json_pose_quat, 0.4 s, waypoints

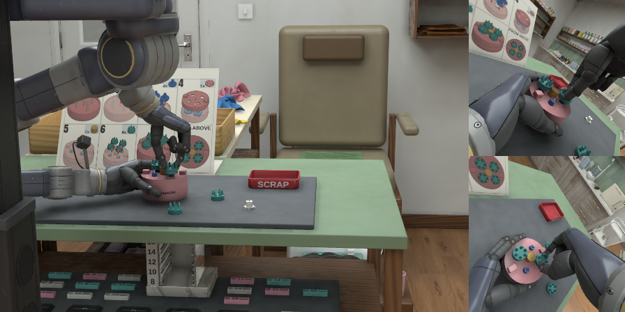R 521 -167 101, 0 0 -100, 55 -84 0, 6, tips 16 32 124, 15 61 125, 7 43 72, -10 40 64, -21 39 58. L 537 -148 51, -11 -96 -25, -97 17 -19, 96, tips 15 10 124, 22 -110 121, 4 -105 126, -12 -103 123, -28 -101 104. Base. Camera -1136 -505 485, 97 12 -22, 12 -99 -1
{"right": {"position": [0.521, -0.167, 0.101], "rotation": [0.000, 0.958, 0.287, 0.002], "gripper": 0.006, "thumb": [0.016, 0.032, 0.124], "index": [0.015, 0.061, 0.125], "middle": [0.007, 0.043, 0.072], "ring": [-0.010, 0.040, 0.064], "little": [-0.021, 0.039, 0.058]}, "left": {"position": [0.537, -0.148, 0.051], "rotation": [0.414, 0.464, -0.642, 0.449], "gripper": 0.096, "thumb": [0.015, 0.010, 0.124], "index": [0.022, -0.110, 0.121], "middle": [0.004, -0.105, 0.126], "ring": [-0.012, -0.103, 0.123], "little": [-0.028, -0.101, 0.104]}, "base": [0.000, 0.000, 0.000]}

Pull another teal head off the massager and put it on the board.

{"right": {"position": [0.522, -0.168, 0.105], "rotation": [0.000, 0.958, 0.288, 0.001], "gripper": 0.000, "thumb": [0.017, 0.054, 0.115], "index": [0.019, 0.038, 0.115], "middle": [0.007, 0.043, 0.068], "ring": [-0.010, 0.040, 0.060], "little": [-0.021, 0.040, 0.055]}, "left": {"position": [0.536, -0.148, 0.049], "rotation": [0.417, 0.467, -0.640, 0.445], "gripper": 0.087, "thumb": [0.014, -0.004, 0.126], "index": [0.019, -0.105, 0.123], "middle": [0.004, -0.095, 0.127], "ring": [-0.010, -0.098, 0.123], "little": [-0.027, -0.103, 0.104]}}
